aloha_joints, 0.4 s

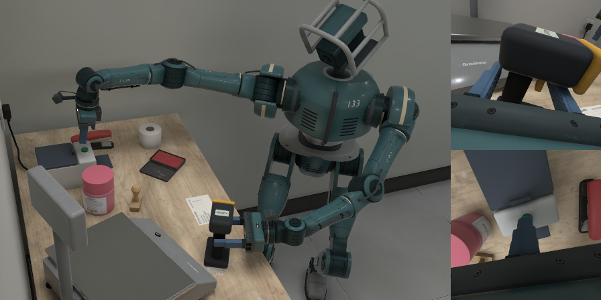R joints 124 77 -114 44 -96 94 -154, 368 -739 903, 6 -13 -99, -88 -48 1, 0. L joints 63 -14 -58 37 130 -33 93, 599 -258 857, 25 -97 -4, -97 -25 1, 71. Torso joints 235. Camera 1659 -121 1890, -81 -11 -58, -20 98 9
[1.100, -0.242, -1.007, 0.643, 2.276, -0.569, 1.625, 0.64, 2.166, 1.352, -1.998, 0.776, -1.673, 1.642, -2.692, 0.00, 0.235]

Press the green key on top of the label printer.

[1.067, -0.111, -1.058, 0.846, 2.243, -0.521, 1.734, 1.00, 2.102, 1.379, -2.002, 0.802, -1.641, 1.577, -2.680, 0.01, 0.235]
